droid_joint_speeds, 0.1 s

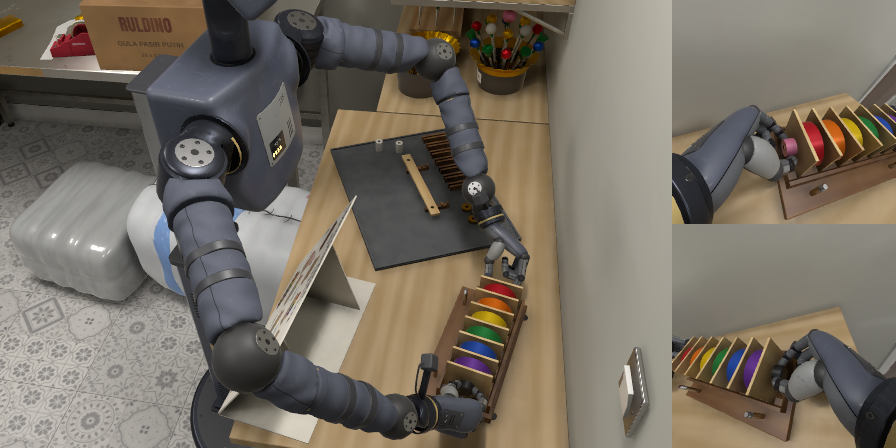R joints 72 52 -121 80 -141 -16 -69, 554 -209 71, -5 82 -57, 98 -6 -18, 10, tips 16 29 124, 17 63 125, 6 45 63, -10 43 56, -22 42 51. L joints 70 36 -116 82 131 6 10, 574 65 67, -6 -72 -69, -100 6 3, 16, tips 16 -24 124, 15 -67 126, 7 -43 72, -9 -40 64, -21 -39 58. Torso joints 845. Base. Camera 596 -914 1170, -27 67 -69, 94 33 -4

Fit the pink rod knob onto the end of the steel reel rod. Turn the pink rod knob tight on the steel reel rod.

[0.00, 0.01, 0.01, 0.02, 0.00, 0.01, -0.01, 1.00, 0.000, 0.000, 0.000, 0.000, 0.000, 0.000, 0.000, 0.000, 0.000, 0.000, 0.000, 0.000, 0.000, 0.000, 0.000, 0.13, -0.06, -0.12, -0.05, 0.11, -0.17, 0.10, 0.85, 0.000, -0.008, -0.010, 0.002, -0.018, -0.014, 0.000, 0.000, 0.000, 0.000, 0.000, 0.000, 0.000, 0.000, 0.000, 0.000, 0.000, 0.000, 0.00]
